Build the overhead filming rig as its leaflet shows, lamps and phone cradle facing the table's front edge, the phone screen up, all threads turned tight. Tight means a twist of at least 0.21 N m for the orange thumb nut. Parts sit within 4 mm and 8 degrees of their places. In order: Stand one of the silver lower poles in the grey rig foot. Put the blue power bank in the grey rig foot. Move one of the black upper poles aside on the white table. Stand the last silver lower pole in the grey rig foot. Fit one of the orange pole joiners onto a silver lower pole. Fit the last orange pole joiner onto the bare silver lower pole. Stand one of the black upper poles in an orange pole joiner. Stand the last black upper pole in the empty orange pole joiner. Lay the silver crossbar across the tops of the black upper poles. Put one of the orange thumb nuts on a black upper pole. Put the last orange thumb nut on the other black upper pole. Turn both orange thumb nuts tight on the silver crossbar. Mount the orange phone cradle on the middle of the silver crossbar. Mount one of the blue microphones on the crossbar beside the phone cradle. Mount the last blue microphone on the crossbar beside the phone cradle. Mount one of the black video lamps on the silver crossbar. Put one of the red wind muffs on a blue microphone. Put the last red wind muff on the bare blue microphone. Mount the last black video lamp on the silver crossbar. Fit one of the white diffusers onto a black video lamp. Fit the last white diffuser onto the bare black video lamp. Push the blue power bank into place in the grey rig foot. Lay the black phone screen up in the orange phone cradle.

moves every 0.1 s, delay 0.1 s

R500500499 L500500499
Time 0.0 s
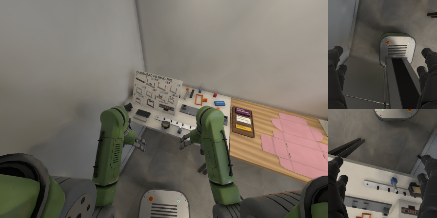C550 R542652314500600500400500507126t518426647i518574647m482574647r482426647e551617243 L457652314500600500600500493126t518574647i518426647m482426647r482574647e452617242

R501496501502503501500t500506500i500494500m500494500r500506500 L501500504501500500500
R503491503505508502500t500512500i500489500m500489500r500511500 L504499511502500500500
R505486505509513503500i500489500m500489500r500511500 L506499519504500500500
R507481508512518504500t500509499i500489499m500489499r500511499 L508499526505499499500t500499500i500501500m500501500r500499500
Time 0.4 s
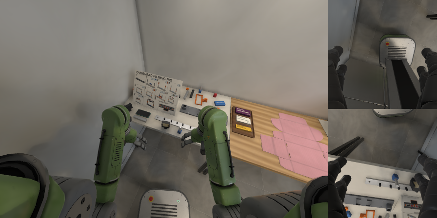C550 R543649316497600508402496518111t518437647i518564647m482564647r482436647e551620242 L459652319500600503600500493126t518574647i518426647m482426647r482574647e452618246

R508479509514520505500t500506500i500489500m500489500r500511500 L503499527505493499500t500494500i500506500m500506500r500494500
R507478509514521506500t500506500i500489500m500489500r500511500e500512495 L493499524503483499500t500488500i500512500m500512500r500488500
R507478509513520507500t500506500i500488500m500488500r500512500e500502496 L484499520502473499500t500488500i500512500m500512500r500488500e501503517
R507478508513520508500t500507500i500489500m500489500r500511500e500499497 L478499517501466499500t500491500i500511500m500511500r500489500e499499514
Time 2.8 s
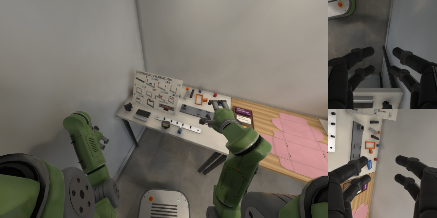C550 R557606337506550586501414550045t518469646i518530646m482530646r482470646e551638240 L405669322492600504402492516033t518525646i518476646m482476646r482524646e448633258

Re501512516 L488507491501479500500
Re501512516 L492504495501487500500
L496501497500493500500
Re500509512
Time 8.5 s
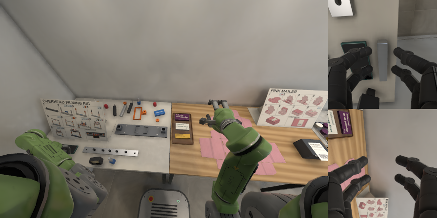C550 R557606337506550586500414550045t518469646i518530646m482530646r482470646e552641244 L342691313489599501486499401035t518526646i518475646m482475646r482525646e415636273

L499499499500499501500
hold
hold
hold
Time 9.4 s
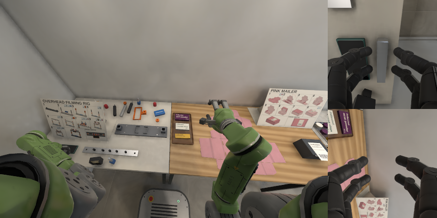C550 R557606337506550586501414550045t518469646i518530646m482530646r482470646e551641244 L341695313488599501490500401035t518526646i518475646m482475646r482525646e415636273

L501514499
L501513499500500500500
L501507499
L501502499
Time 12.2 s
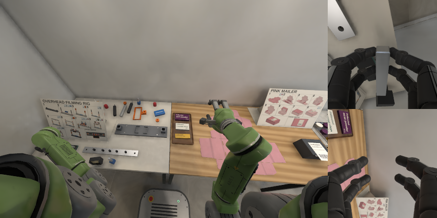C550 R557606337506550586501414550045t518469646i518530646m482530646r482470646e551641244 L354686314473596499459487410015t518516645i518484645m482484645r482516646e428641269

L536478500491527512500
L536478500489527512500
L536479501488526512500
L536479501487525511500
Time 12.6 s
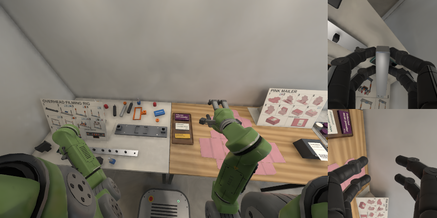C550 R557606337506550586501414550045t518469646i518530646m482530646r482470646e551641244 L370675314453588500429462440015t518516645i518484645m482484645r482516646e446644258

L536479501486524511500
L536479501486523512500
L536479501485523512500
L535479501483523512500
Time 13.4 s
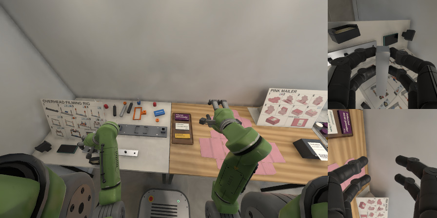C550 R557606337506550586501414550045t518469646i518530646m482530646r482470646e551641244 L399658318425566503436426520015t518516645i518484645m482484645r482516646e453641243

L521497523479518513500
L518502529478516512500
L514505534477515513500
L512508536477515513500
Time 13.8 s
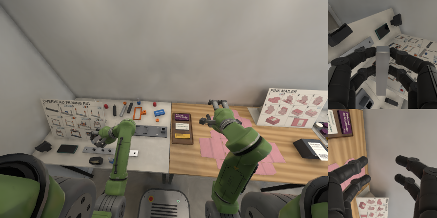C550 R557606337506550586501414550045t518469646i518530646m482530646r482470646e551641244 L407658330414551504460429558015t518516645i518484645m482484645r482516646e453640253

L512510538476514513500
L511510538476513513500
L511509537475511512500
L510509537475510512500
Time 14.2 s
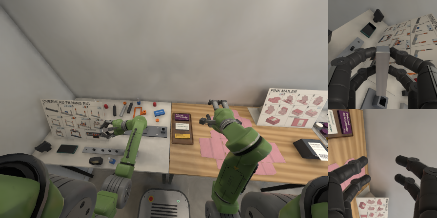C550 R557606337506550586501414550045t518469646i518530646m482530646r482470646e551641244 L412662347406534504486451586015t518516645i518484645m482484645r482516646e456639268

L510510538475509513500
L510510537474509513500
L509508532477507511500
L507507525482506508500
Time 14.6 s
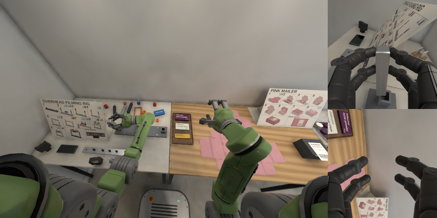C550 R557606337506550586501414550045t518469646i518530646m482530646r482470646e551641244 L416665362402517505503486599015t518516645i518484645m482484645r482516646e461635286

L504505517488504505500
L502502509493503503500
L501500503497502501500
L500500500
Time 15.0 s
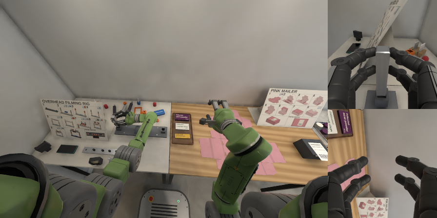C550 R557606337506550586501414550045t518469646i518530646m482530646r482470646e551641243 L417667368401512508508499600015t518516645i518484645m482484645r482516646e462633292

hold
hold
hold
hold
L497503500
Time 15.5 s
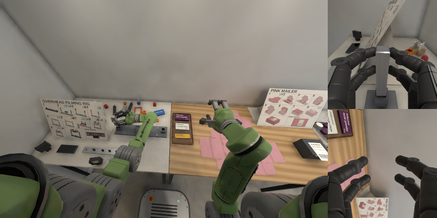C550 R557606337506550586501414550045t518469646i518530646m482530646r482470646e551641244 L417667368401512508508499600015t518516645i518484645m482484645r482516646e462633292

L496507501
L497509501
L499508500
L500507499
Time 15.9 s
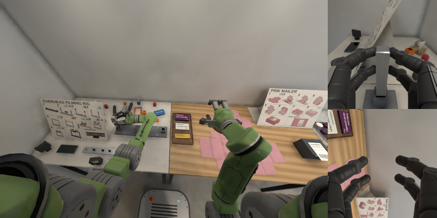C550 R557606337506550586501414550045t518469646i518530646m482530646r482470646e551641244 L416671369401512508508499600015t518516645i518484645m482484645r482516646e462633294

L500506499500500500500
hold
hold
hold
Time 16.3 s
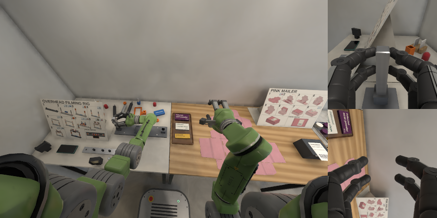C550 R557606337506550586501414550045t518469646i518530646m482530646r482470646e551641244 L416672369401512508508499600015t518516645i518484645m482484645r482516646e462633295

L500505499
L500511499
L500513499
L500513499
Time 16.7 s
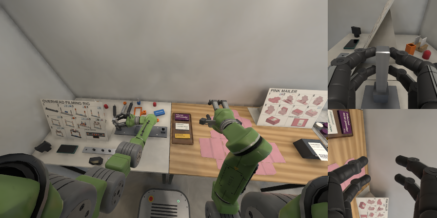C550 R557606337506550586501414550045t518469646i518530646m482530646r482470646e551641244 L416676369401512508508499600015t518516645i518484645m482484645r482516646e463633297

L500510499
L500507498t500483492i500525488m500525488r500474487
L499504498t500494498i500509497m500509497r500491497
L499503498t500501500i500499500m500500501r500501500
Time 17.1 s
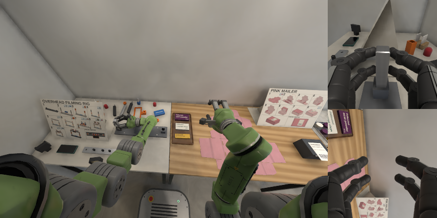C550 R557606337506550586501414550045t518469646i518530646m482530646r482470646e551641244 L416679369401512508508499600016t518516645i518484645m482484645r482516646e463632300

Lt500501500i500499500m500499500r500501500
Lt500502500i500499500m500499500r500501500
Lt500502500i500498500m500498500r500501500
Lt500504500i500497500m500497500r500503500
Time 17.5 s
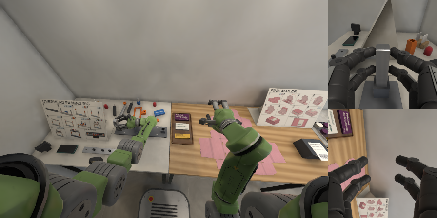C550 R557606337506550586501414550045t518469646i518530646m482530646r482470646e551641243 L416680369401512508508499600021t519519646i518482646m482481646r482518646e464632299

Lt500503500i500497500m500497500r500503500
Lt500501500i500497500m500497500r500504500
Lt500501500i500497500m500497500r500503500
R500501500499500500500t500497500i500504500m500504500r500496500 L501498499t500502500i500497500m500497500r500503500
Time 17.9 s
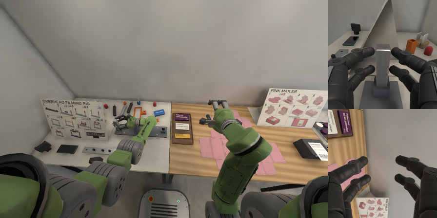C550 R557606337506550586501414550045t518469646i518530646m482530646r482470646e551641244 L416680369401512508508499600027t519522646i518478646m482478646r482522646e463632299

R503510503496499500500t500492500i500509500m500509500r500491500 L505493499t500502501i500498501
R506521507492497499500 L511487499t500502501i500498501
R508534511487496498500 L517480497
R510543513483495498500r500497500 L521474497t500504500i500497500m500496500r500504500
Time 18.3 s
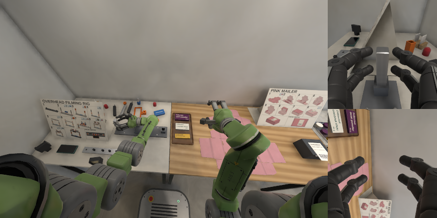C550 R559613339504558582498418558059t518462646i518537646m482537646r482463646e551641245 L420676368401512508508499600032t519524646i518476647m482476646r482524646e464632298

R512546514481494498500 L520470495501504498500t500506500i500494500m500493500r500507500
R512546515481494498500 L518467493501508495500
R511546515482495498500 L514465489501512493500
R510546514482495498500 L511463488501515492500
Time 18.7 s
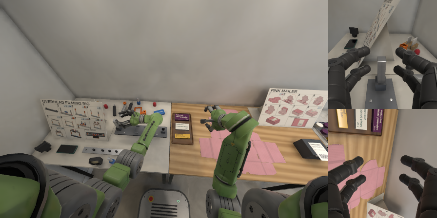C550 R564634345500578563490437577061t518461646i518539646m482539646r482461646e552639251 L428663366403518517516497599043t519530646i518471647m482470646r482530646e464634287

R510546514481495498500 L510462488502516492500
R511546515481495497500 L510462489502516491500
R512547516482494497500 L510463489501516491500
R511547516482494498500 L511463490501516491500
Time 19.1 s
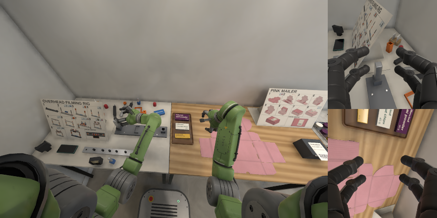C550 R569658353498594535481465592061t518461646i518539646m482539646r482461646e556637265 L434646362415532542542491590044t519530646i518470647m482469646r482531646e458636265

R511547516482495498500e504497518 L511462489502516491500e489491472
R511546516482495497500 L510462489502516491500
R509539514484495498500 L509463489502516491500
R507532511487496498500 L509464489502516491500
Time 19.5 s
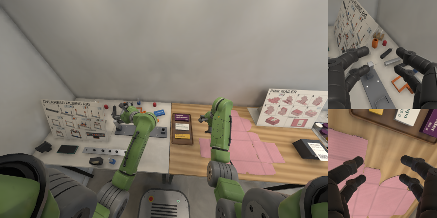C550 R573676358499599511473489596061t518461646i518539646m482539646r482461646e558635276 L439633359431541560559483579044t519530646i518470647m482469646r482531646e454634255

R505522507492498498500 L509463489502516491500
R503513504496499499500 L510463489501516491500
R501505501 L510463488501516491500
L510464488501516491500
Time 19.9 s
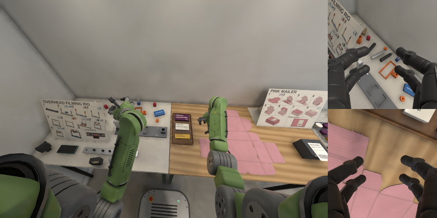C550 R575685361500600500470500595061t518461646i518539646m482539646r482461646e560632286 L444615354457548576574471560044t519530646i518470647m482469646r482531646e451630246

R499499498500500500500 L511470488502516490500
L513478487502516490500
L516487486501516491500e500504492
Re500502501 L518495485501516491500e501509492
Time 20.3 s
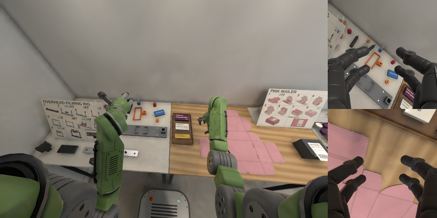C550 R575685361500600500470500595061t518461646i518539646m482539646r482461646e560631286 L451605349483551585582459541044t519530646i518470647m482469646r482531646e451628243

Re500499500 L517502485501514492500e501512491
L515506487501511493500
Re500498501 L511507490501508495500e501509492
L506505493500505497500
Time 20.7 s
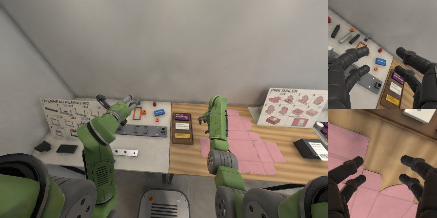C550 R575683361500600500470500595061t518461646i518539646m482539646r482461646e560630286 L458606344503550587583450526044t519530646i518470647m482469646r482531646e451631238

L503502497
hold
hold
hold
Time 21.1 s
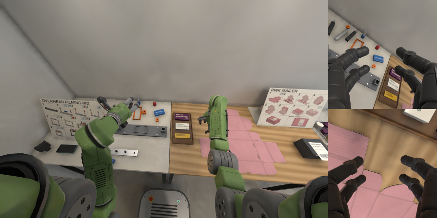C550 R575683361500600500470500595061t518461646i518539646m482539646r482461646e560630286 L459606344505550586583449524044t519530646i518470647m482469646r482531646e451632238

L499500498
hold
hold
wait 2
B500503500
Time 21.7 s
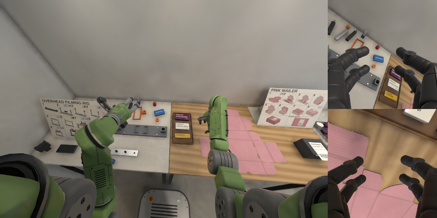C550 R575683361500600500470500595061t518461646i518539646m482539646r482461646e560630286 L459606343505550586583449524044t519530646i518470647m482469646r482531646e451632238

B499511500
B497523500
B495535500
R494497498 B494545499
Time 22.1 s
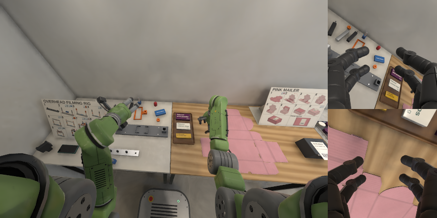C550 R574684361499600500470500595061t518461646i518539646m482539646r482461646e557630286 L458606343505550586583450524044t519530646i518470647m482469646r482531646e448632237

B494553499
B493557500
B493559500
B493558499
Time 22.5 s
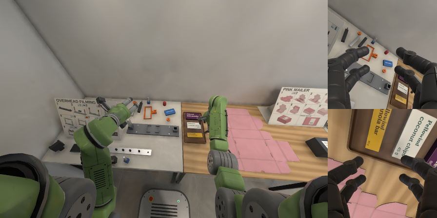C550 R575683361500600500470500595061t518461646i518539646m482539646r482461646e557630286 L459606343505550586583449524044t519530646i518470647m482469646r482531646e449632238

B494554499
B494547500
B495539500
B496529500
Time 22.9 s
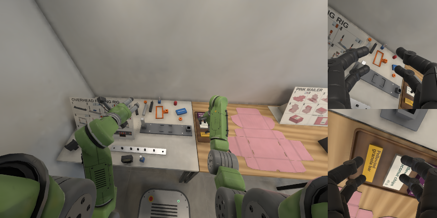C550 R576683361500600500470500595061t518461646i518539646m482539646r482461646e561630286 L459606343505550586583449524044t519530646i518470647m482469646r482531646e453632238

L504499499500500500500 B498518500
B500507500
B507505500
B518510500
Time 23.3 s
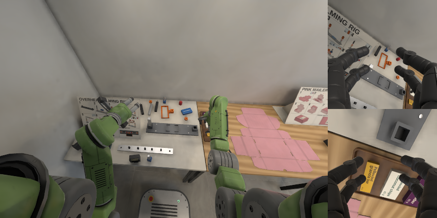C550 R577683361500600500470500595061t518461646i518539646m482539646r482461646e562630286 L460606344506550586582449524044t519530646i518470647m482469646r482531646e453632238

B530517499
B539523499
L492504507 B546528500
B550531500
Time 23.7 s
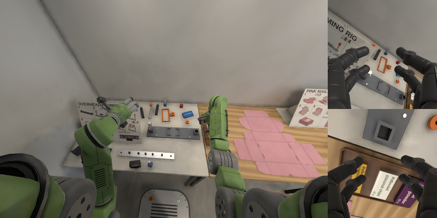C550 R574683362500600500470500595062t518461646i518539646m482539646r482461646e557630291 L458606344505550586583449524044t519530646i518470647m482469646r482531646e449632242

B552532499
B551530499
B547527499
B540524500
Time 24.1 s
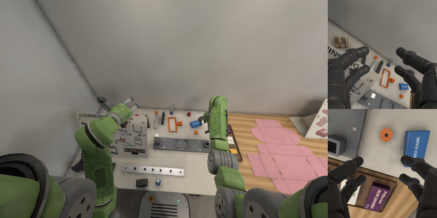C550 R576683361500600500470500595062t518461646i518539646m482539646r482461646e561630285 L459606343506550586582449524044t519530646i518470647m482469646r482531646e452632237

B532519500
B522513500
B510506500
hold
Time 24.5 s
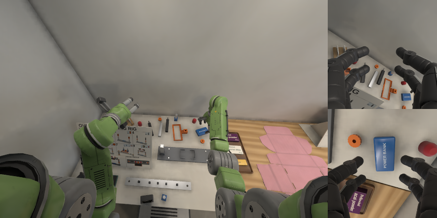C551 R576683359500600499470501595062t518461646i518539646m482539646r482461646e561630283 L459607342506551586582449525044t519530646i518470647m482469646r482531646e452632235

hold
hold
hold
hold
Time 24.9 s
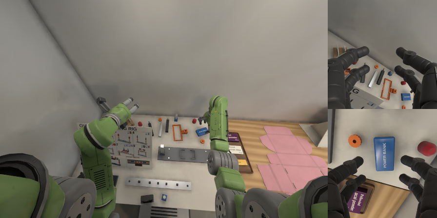C550 R575683361500600500470500595062t518461646i518539646m482539646r482461646e559630287 L459606344505550587583449524044t519530646i518470647m482469646r482531646e451632239

hold
hold
hold
hold
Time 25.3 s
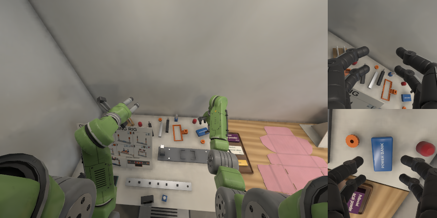C550 R575683361500600500470500595062t518461646i518539646m482539646r482461646e560630285 L459606343506550586582449524044t519530646i518470647m482469646r482531646e452632237

R500505498e500496500 Le500495496
R499511500e500498500
R498514500
R498515500
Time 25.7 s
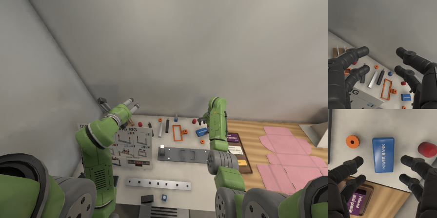C550 R575688361500600500470500595062t518461646i518539646m482539646r482461646e559631286 L459607344505550586583449524044t519530646i518470647m482469646r482531646e451632237

R499510500
R499506499501499500500
hold
hold
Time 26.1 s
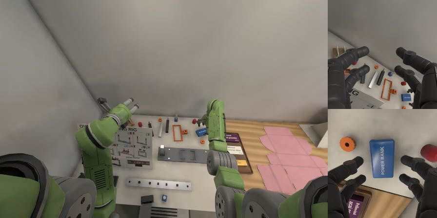C550 R575692361500600500469500595062t518461646i518539646m482539646r482461646e559632285 L459607343505550586583449524044t519530646i518470647m482469646r482531646e451632236

hold
R500500499
R500501499
R500508500500501500500
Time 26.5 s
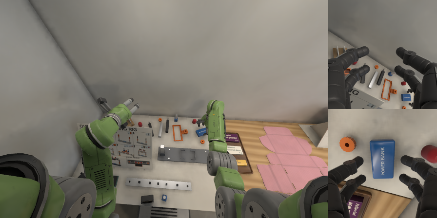C550 R575692361500600500469500595062t518461646i518539646m482539646r482461646e559632285 L459607343505550586583449524044t519530646i518470647m482469646r482531646e451632237

R500516500
R500519500
R500518500
R500511500
